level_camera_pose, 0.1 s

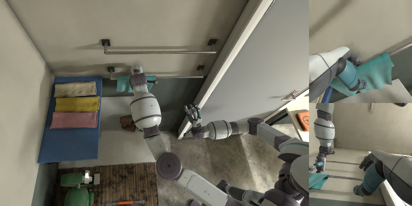R 335 1122 604, -50 -41 76, 23 -91 -34, 69, tips 21 13 153, 30 103 155, 6 103 154. L -30 993 722, -4 98 17, 19 18 -97, 52, tips 21 -22 153, 30 -94 155, 6 -94 154. Base. Camera 2227, 7 87 48, 100 -8 0
R584781401450459576523409466069t500500500i500500500m500500500 L492748430496598517519518403052t500500500i500500500m500500500 B500500500

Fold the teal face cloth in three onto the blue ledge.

Rt500499500i500499500 L492752431496598517519518403052t500501500
